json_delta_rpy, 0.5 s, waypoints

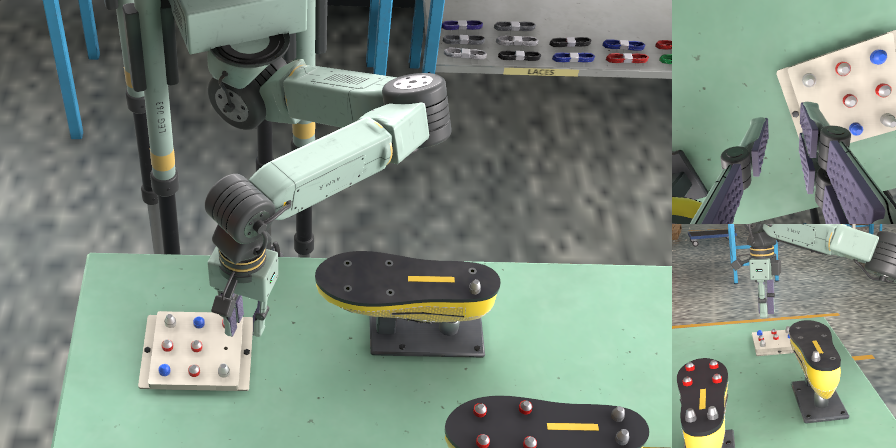R 666 -143 139, 0 1 -100, -63 -78 0, 25. Base. Camera 1590 -389 1460, -61 25 -76, 34 94 4

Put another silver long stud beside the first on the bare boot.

{"arm": {"position": {"x": -5.2, "y": -36.3, "z": -74.5}, "rotation": {"roll": -0.4, "pitch": -0.1, "yaw": 8.0}}, "base": {"forward": 0.0, "left": -0.1, "turn_left": 0.0}}
